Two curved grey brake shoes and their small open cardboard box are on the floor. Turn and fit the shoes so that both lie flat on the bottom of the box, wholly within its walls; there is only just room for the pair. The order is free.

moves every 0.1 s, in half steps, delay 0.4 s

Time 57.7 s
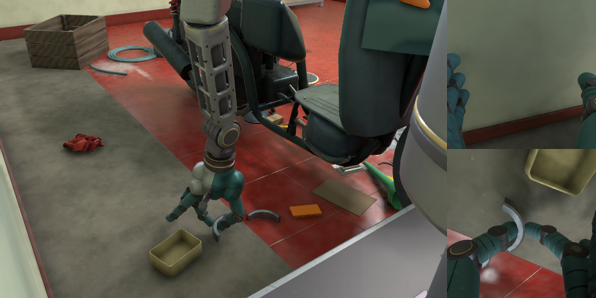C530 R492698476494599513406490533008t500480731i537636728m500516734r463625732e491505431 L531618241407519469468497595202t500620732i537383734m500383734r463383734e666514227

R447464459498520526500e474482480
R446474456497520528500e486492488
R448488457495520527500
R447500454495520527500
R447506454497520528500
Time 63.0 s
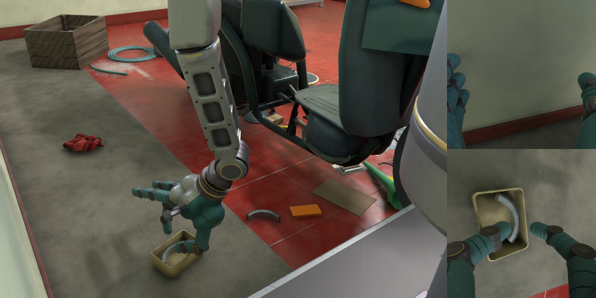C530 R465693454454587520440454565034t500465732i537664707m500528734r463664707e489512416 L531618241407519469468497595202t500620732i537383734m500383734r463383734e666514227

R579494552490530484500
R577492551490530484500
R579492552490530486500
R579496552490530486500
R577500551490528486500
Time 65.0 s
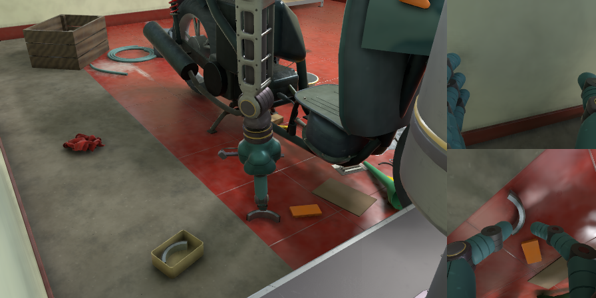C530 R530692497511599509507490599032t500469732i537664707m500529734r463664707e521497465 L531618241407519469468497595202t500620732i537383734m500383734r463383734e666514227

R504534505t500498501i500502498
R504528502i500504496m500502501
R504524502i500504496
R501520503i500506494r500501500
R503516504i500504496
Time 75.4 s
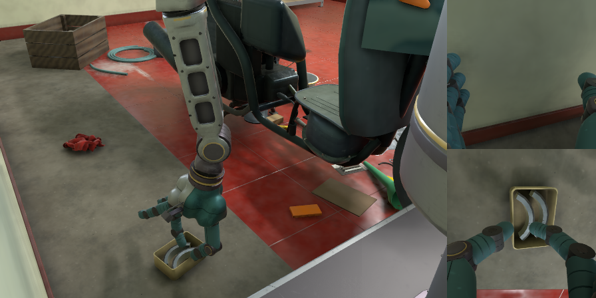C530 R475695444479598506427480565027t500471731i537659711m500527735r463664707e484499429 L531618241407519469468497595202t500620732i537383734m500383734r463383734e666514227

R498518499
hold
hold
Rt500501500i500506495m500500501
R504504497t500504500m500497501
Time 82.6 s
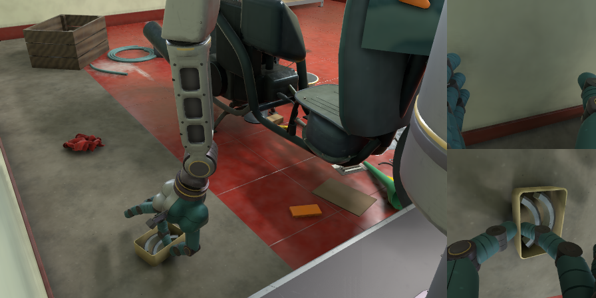C530 R459703455470594516429467562001t500477732i537649719m500507734r463649719e492512420 L531618241407519469468497595202t500620732i537383734m500383734r463383734e666514227

hold
Rt500501500m500499500
Rt500499500m500501500
hold
Rt500497500m500502500
Rt500497500m500503500
Rt500494500i500502499m500507500r500502499
Rt500491500i500508494m500516501r500508494
Rt500494500i500511491r500511491
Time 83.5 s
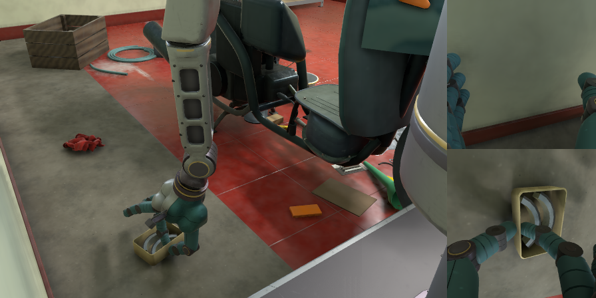C530 R459703455470594517429466562003t500476732i537649719m500508734r463649719e492512420 L531618241407519469468497595202t500620732i537383734m500383734r463383734e666514227

Rt500498500i500511491r500511491
Rt500502500i500508493m500504500r500508493
Rt500504500i500505496m500502500
Rm500502500r500502498
hold
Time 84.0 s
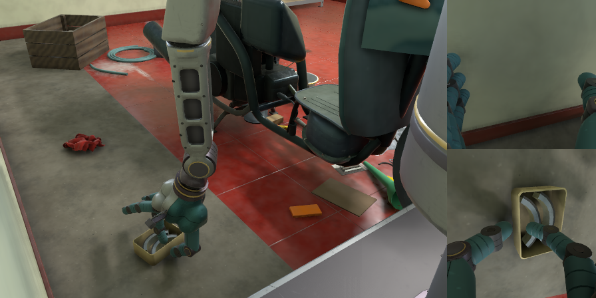C530 R459703456470594517429466562026t500468732i537657712m500522735r463657712e492512420 L531618241407519469468497595202t500620732i537383734m500383734r463383734e666514227

Rr500501499
R500494500t500498500m500503500
R506474497t500492500m500509500
R515450492t500487500m500514500
R518436491502500501500t500483500m500517500
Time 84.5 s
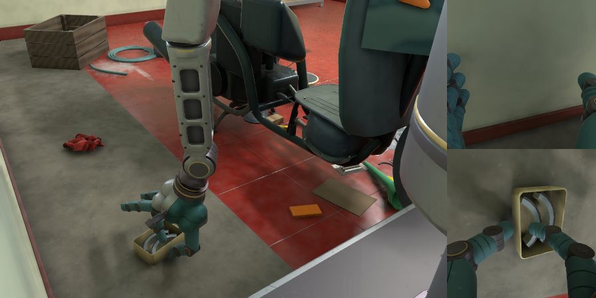C530 R459703456470594517429466562025t500472732i537664707m500525734r463663707e492513420 L531618241407519469468497595202t500620732i537383734m500383734r463383734e666514227

R518436491502500501500t500481500m500518500e445446489
R518434491504500502500t500481500m500518500e448450479
R518430491506502505500t500481500m500518500
R519426494508502506500t500483500m500516500
R518424496511502506500
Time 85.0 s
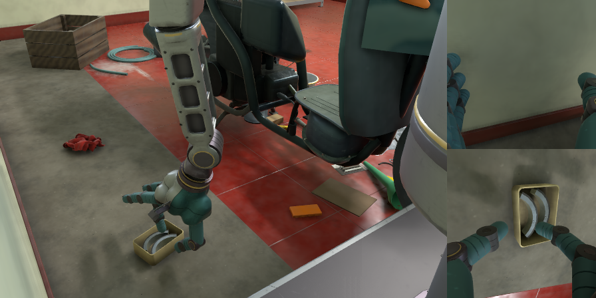C530 R462691454468593518430464562060t500455732i537664707m500543734r463664706e481501419 L531618241407519469468497595202t500620732i537383734m500383734r463383734e666514227

R518424496511502506500
R519428494509502505500
R513452498506502505500
hold
hold
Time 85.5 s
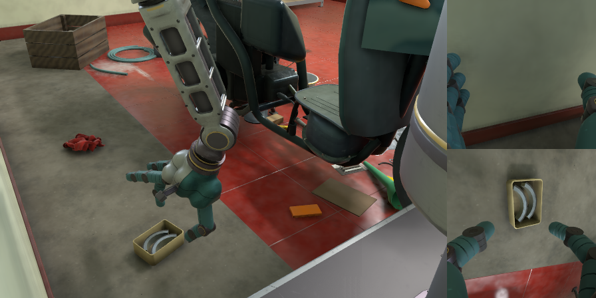C530 R467672452464590525433456560102t500434732i537664707m500564735r463664706e469489412 L531618241407518469468497595202t500620732i537383734m500383734r463383734e666514227

hold
hold
hold
R500496500
hold
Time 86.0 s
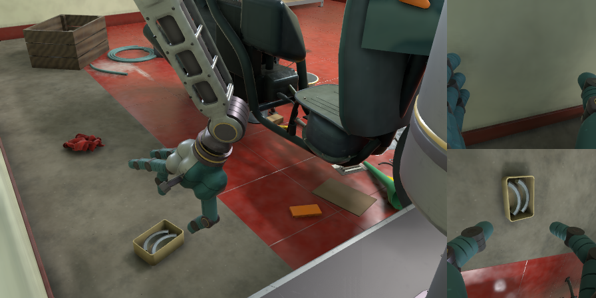C530 R469666452462588528434453559103t500433732i537664707m500565734r463664706e467486410 L531618241407519469468497595202t500620732i537383734m500383734r463383734e666514227

hold
hold
hold
hold
hold
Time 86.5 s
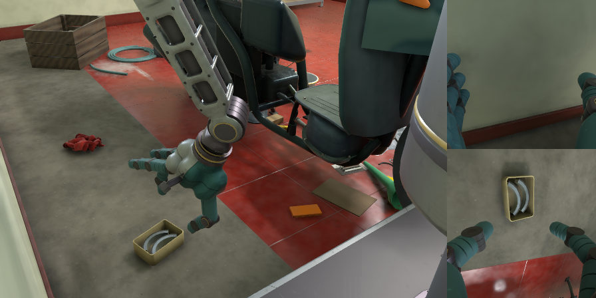C530 R468666452462588528434453559103t500433732i537664707m500565734r463664706e467486410 L531618241407519469468497595202t500620732i537383734m500383734r463383734e666514227

hold
hold
hold
hold
hold
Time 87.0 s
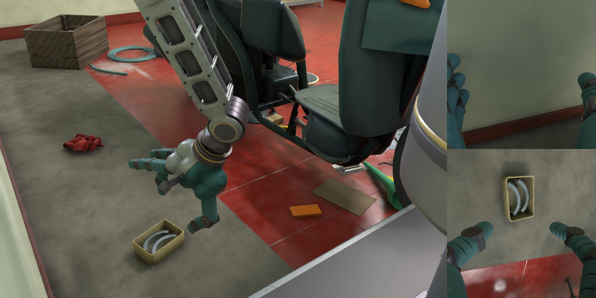C530 R468666452462588528434453559103t500433732i537664707m500565734r463664706e467486410 L531618241407519469468497595202t500620732i537383734m500383734r463383734e666514227

done
